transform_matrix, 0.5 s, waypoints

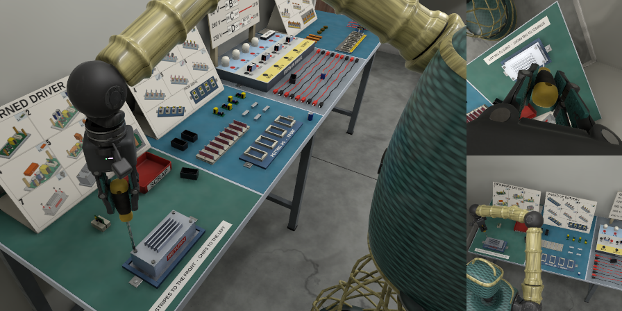R 617 312 221, 0 1 -100, 74 67 0, 31. Base. Camera 197 647 726, 37 -69 -62, -87 -49 3
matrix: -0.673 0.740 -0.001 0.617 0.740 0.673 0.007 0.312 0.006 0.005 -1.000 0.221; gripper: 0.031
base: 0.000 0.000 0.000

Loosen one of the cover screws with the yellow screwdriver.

matrix: -0.674 0.739 -0.001 0.617 0.739 0.674 0.008 0.310 0.006 0.005 -1.000 0.215; gripper: 0.025
